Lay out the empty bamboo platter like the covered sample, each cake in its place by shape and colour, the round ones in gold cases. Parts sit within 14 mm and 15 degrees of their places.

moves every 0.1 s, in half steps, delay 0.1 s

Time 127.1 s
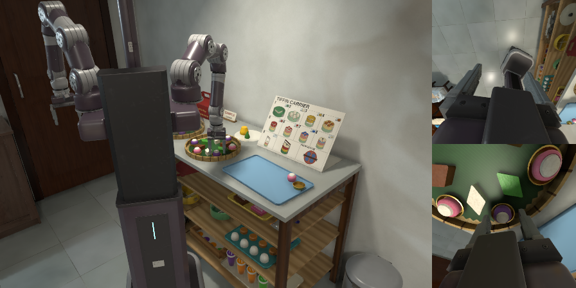C525 R498684619500600500600500497063e501557626 L320632601500600500591500542094e341511581

R570458446
R582476438500498500500
R587488436500496500500
R586494434499496501487
R586498434
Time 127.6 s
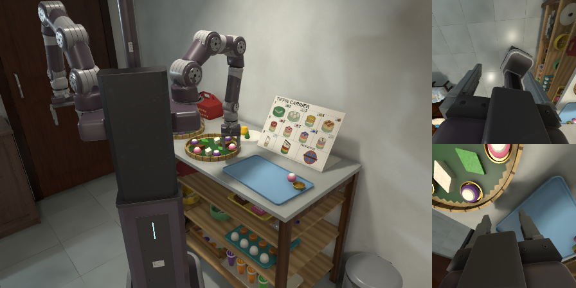C525 R518678605499600501600501500049e522551607 L321632601500600500591500542094e340511581

R587498436499498499500
R587498436499496499500
R589500434499496499500
R587500436
R587500436499498499500
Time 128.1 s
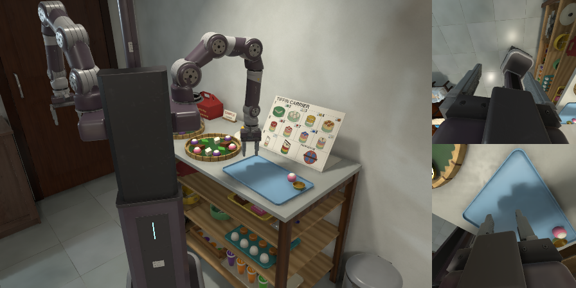C525 R541678588499600500600501503050e535551586 L321632601500600500591500542094e340511581

R587498436501496499500e516512428 Le494496505
R587498436501496499500
R587498436
R586502434499496499500
R589502434
